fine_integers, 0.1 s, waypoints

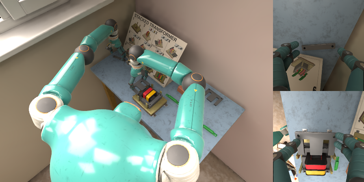R 437 65 97, 0 0 -100, 93 -36 0, 79, tips 0 -51 145, 12 46 147, -12 45 147. L 635 302 52, -1 -1 -100, 25 97 -1, 90, tips 0 54 146, 12 -53 147, -12 -53 147. Base. Camera -96 -183 916, 48 24 -84, 37 -93 -6
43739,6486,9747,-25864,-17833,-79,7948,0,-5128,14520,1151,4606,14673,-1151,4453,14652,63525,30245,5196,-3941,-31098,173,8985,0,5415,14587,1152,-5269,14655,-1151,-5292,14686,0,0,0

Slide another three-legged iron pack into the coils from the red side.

43347,5710,8966,-26007,-17613,-79,6473,0,-1223,13823,1151,1751,14251,-1151,1564,14178,63473,30195,5139,-4161,-31060,97,9050,0,5446,14584,1151,-5243,14649,-1151,-5330,14683,2,3,0
